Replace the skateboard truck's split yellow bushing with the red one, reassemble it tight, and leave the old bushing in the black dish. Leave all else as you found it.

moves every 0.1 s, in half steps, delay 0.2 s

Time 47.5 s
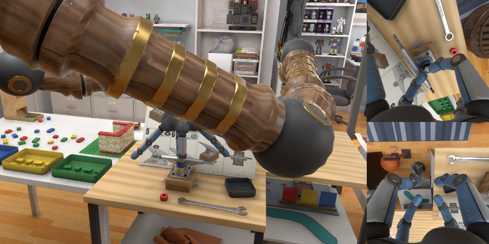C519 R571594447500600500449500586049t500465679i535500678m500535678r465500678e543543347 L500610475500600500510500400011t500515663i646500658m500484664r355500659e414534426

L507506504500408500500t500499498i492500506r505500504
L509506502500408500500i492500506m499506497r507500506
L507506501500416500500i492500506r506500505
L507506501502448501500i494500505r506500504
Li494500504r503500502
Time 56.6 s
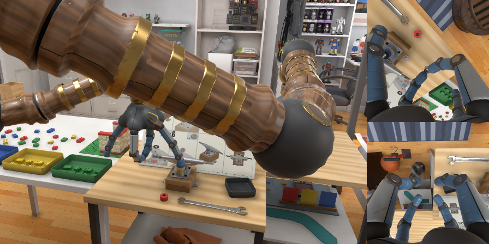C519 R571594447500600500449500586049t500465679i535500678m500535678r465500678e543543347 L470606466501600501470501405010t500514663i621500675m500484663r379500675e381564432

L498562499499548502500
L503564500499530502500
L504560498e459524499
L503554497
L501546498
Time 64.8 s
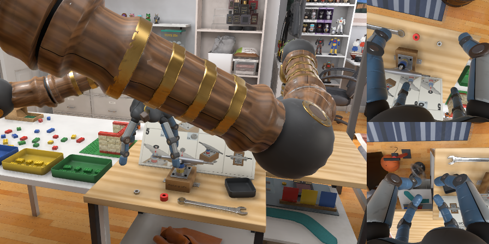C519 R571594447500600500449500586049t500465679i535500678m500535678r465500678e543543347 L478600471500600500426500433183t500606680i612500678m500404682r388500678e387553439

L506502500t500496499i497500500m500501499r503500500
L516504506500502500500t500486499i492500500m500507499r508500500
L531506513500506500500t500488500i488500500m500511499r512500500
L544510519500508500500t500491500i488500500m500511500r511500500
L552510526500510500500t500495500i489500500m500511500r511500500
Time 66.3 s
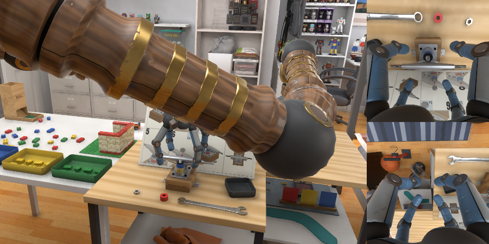C519 R572594446500600500449500586049t500465679i535500678m500535678r465500678e543543347 L499612482500600500415500447128t500578679i569500679m500431679r429500679e417522428

L567480483504506493500t500488500i488500500m500512500r512500500
L453574534497490510500t500488500i488500500m500512500r512500500
L572454490503508490500t500488500i489500500m501511500r513499500
L460562532498492509500t500488500i494500500m500506500r506500500e426576563
L574452484504508493500i496500500m500504500r506500500
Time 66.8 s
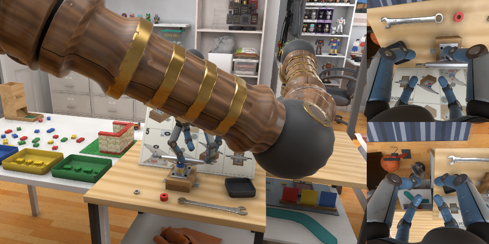C519 R572594446500600501449500586049t500465679i535500678m500535678r465500678e543543347 L508608479506600503413506451093t500561679i551500679m500449679r448500679e421518424

L459564523497492510500t500498499i493500498m499507498r505501498
L577454484503508490500t500496499i499500500m500502500r502500500
L458562530497492510500t500498499i496500499m500504499r504500499
L574452484502510491500t500491498i494500498m501506498r508499498
L458560530497492510500r507500498
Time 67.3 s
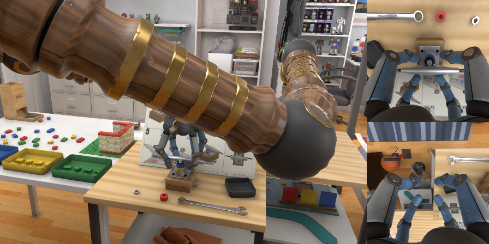C519 R571595447500600500450500586049t500465679i535500678m500535678r465500678e543544346 L509610479509600502412509453076t500555679i540500678m499459678r457501678e421520424

L575452485503508490500t500491498i495500499m500505499
L458562530498492509500t500497500i498500500m499502500e428576563
L577454484502508491500t500489498i498500500m500502500r508500498e485494521
L461564527497492510500i500501500m500501500r501501500e431570554
L581456482502508488500t500489498i498500500m501503500r506500499e481506526
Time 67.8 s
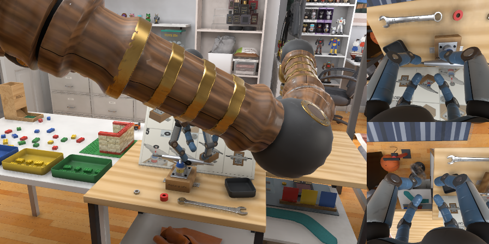C519 R571594447500600500449500586050t500465679i535500678m500535678r465500678e543543347 L508607480506600503413507452063t500547678i535500677m500465677r464499677e421519425

L460562532498492509500t500496501i509500502m500492502r492501502e427578561
L579456481502508488500t500491499m500490502r497500500e484506525
L459566533497492510500t500498501m499492502r494500501e427574558
L580456486503508490500t500490498m500496501e481506526
L458566530497492510500
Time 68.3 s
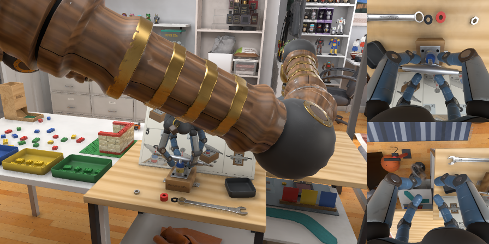C519 R571595446500600500450500586050t500465679i535500678m500535678r465500678e543543346 L509609479508600501412508453072t500552681i539500678m500461678r458500679e421518424

L580454484502508488500
L457564535499492510500r500501500
L578454488503508490500
L459564536498492509500
L580456486502508488500
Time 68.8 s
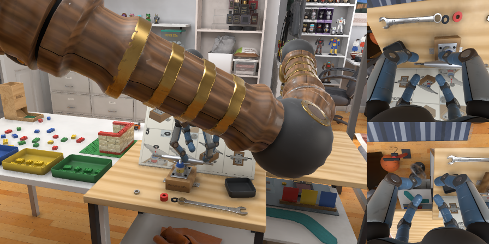C519 R571594447500600500449500586050t500465679i535500678m500535678r465500678e543543347 L508607479506600502413506452068t500544679i543500679m500457679r457499679e421519424

R504506495 L546500495501508490500
L544484495
hold
hold
hold
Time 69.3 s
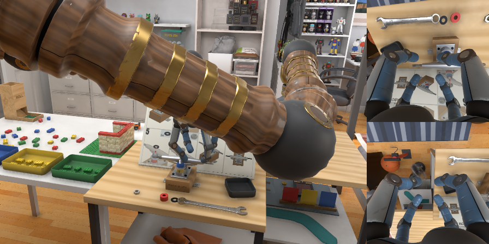C519 R572595446500600500449500586050t500465679i535500678m500535678r465500678e543544346 L512606477510599502412510454066t500543679i543500679m500457679r457500679e421520424

L513500506
L515492505
L515482505499500502500
L510476506
L503472505499498504500
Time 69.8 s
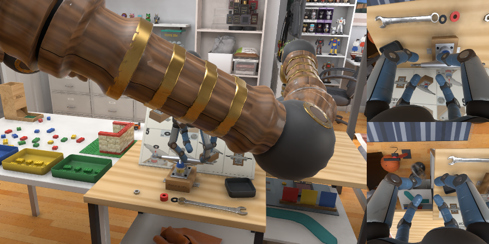C519 R571595446500600500449500586050t500465679i535500678m500535678r465500678e543544346 L512605477511599502412511454066t500542679i543500679m500457679r457500679e419521425

L490474505498496509500
L479484503497496510500
R503502500 L470494501495494512500
L470502501497494510500
L473504501498496509500
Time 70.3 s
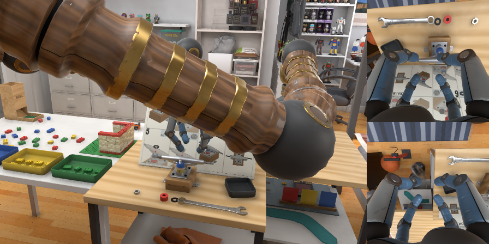C519 R571595446500600500449500586050t500465679i535500678m500535678r465500678e543544346 L508597477507600501412506452066t500542679i543500679m500457679r457500679e417523429

L477506499498496509500e442544543
L486506498
L496504499
hold
L507504501500500503500
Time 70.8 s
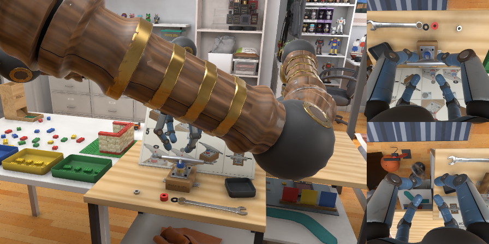C519 R571594446500600500449500586050t500465679i535500678m500535678r465500678e543544346 L499597477500600499414500449066t500542679i543500679m500457679r457500679e411529433

hold
hold
hold
hold
hold
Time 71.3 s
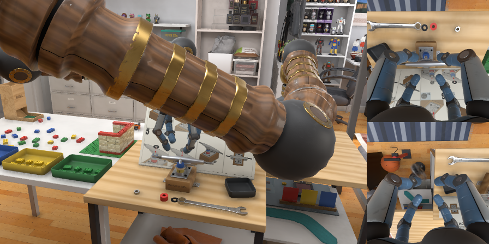C519 R572594446500600500449500586050t500465679i535500678m500535678r465500678e543544346 L499597477499600499414499448066t500542679i543500679m500457679r457500679e411528433

L507502501
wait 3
R501502498 L506504500
R500502497 L504504498 B501499500
R497504495 L501504496 B502497500
R494504495 L500504494 B504496500
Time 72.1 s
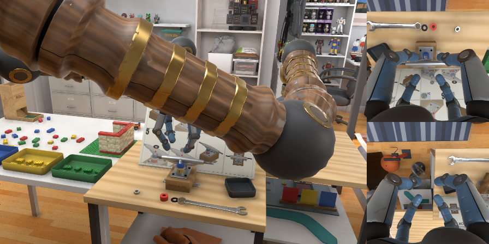C519 R571594446500600500449500586050t500465679i535500678m500535678r465500678e543544346 L499597477499600499414499448066t500542679i543500679m500457679r457500679e411529433

R491504492 L495506493 B505496500
R489502491 L494504492 B506495500
R486502488 L488502490 B508494500
R485502484 L488502487 B509493500
R483504486 L485504487 B510492500
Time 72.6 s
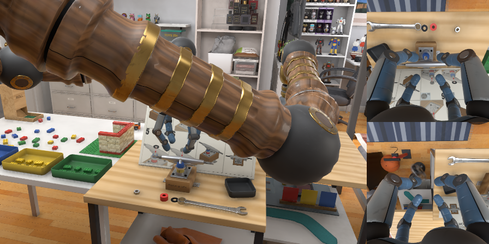C519 R571595446500600500449500586050t500465679i535500678m500535678r465500678e545545346 L499597477499600500414499448066t500542679i543500679m500457679r457500679e409534436

R482504484 L483504483 B510491500
R480502483 L481502482499500502500 B511491500
R477502481 L480504483 B512491500
R476504482 L479502482 B513490500
R476504482 L479504482 B512490500
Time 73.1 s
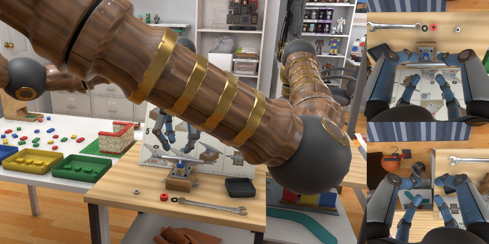C519 R572594446500600501450500586050t500465679i535500678m500535678r465500678e549549345 L499597476499600500414499448066t500542679i543500679m500457679r457500679e408542442

R477504481 L480504480 B512490500
R477502481 L478504479 B513490500
R477502481 L477502481 B513490500
R477504483e499504502 L480504483 B512490500
R479504482 L481504482 B511491500
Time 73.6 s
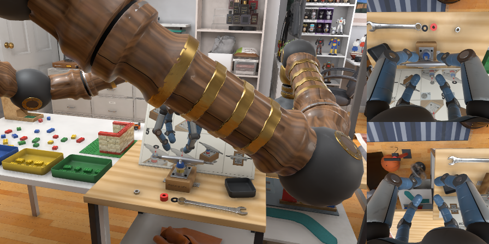C519 R572594446500600501450500586050t500465679i535500678m500535678r465500678e554553345 L499597477499600500414499448066t500542679i543500679m500457679r457500679e408550447

R481502482 L481502482 B511491500
R480502483 L482502484 B510492500
R483502486 L485504487 B509493500
R483504489 L486502488 B508493500
R488504490 L489502488 B508494500
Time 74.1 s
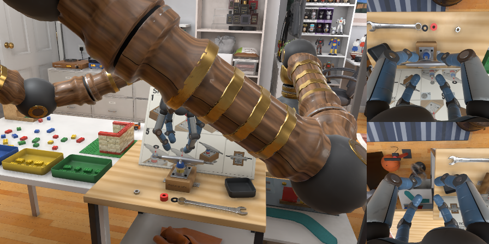C519 R572594446500600501449500586050t500465679i535500678m500535678r465500678e558556345 L499597477499600499414499448066t500542679i543500679m500457679r457500679e409556451

R492504491 L493502489 B506495500
R494502492 L494502492e456520512 B505496500
R495502493 L495502493e457516513 B503497500
R498502496 L498502496e461516512 B502499500
R498502499
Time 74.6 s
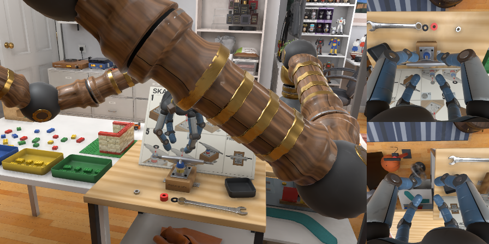C519 R572595446500600500449500586050t500465679i535500678m500535678r465500678e561558345 L499597477499600499414498448066t500542679i543500679m500457679r457500679e410559453

hold
hold
hold
R503502497 L506506502
L508512509
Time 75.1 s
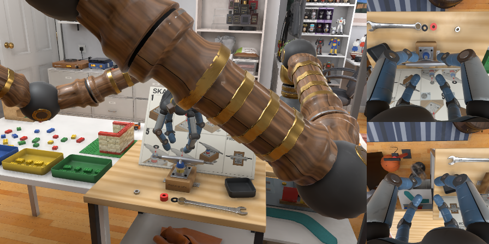C519 R572594446500600500449500586050t500465679i535500678m500535678r465500678e561558345 L499597477499600499414498448066t500542679i543500679m500457679r457500679e410559454

L510518516501500498500
L512524520
L510534519
L511542515
L508546509
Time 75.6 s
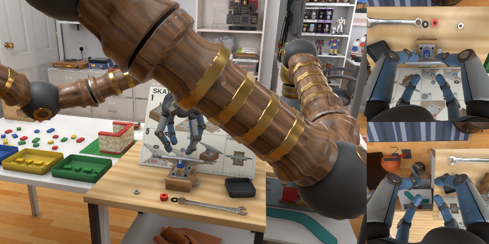C519 R572594446500600500449500586050t500465679i535500678m500535678r465500678e561558345 L500600480499600499414499448066t500542679i543500679m500457679r457500679e410558454

L505544504501500498500
L503538500
L503532500
L504526498
L504518498
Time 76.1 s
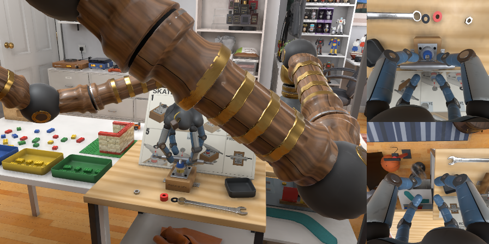C519 R572594446500600500449500586050t500465679i535500678m500535678r465500678e561558345 L501611483499600500414499448066t500542679i543500679m500457679r457500679e410560453

L504510498
hold
hold
hold
hold
